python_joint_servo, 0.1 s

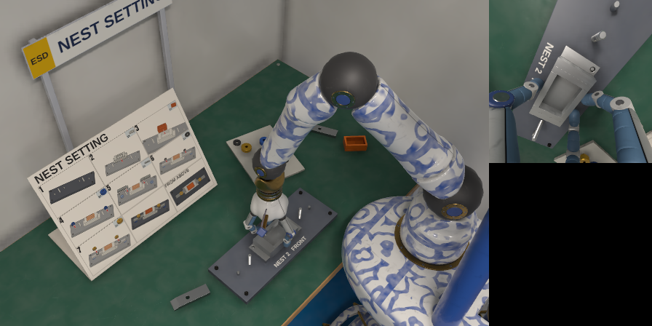R joints -34 38 -10 123 17 22 9, 391 155 43, -4 -1 -100, 100 1 -4, 54, tips 0 -54 147, 15 19 142, -19 18 142. Torso joints 583. Base. Camera -119 784 1214, 45 -48 -75, -73 -68 0
arm.servo_j([-0.588, 0.664, -0.177, 2.151, 0.304, 0.388, 0.151])
arm.gripper.move(0.054)
arm.move_thumb(0.000, -0.054, 0.147)
arm.move_index(0.015, 0.019, 0.142)
arm.move_middle(-0.019, 0.018, 0.142)
torso.move(0.583)
base.move(0.000, 0.000, 0.000)

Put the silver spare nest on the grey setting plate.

arm.servo_j([-0.588, 0.663, -0.177, 2.151, 0.304, 0.389, 0.151])
arm.gripper.move(0.092)
arm.move_thumb(0.000, -0.067, 0.147)
arm.move_index(0.045, 0.030, 0.146)
arm.move_middle(-0.046, 0.029, 0.146)
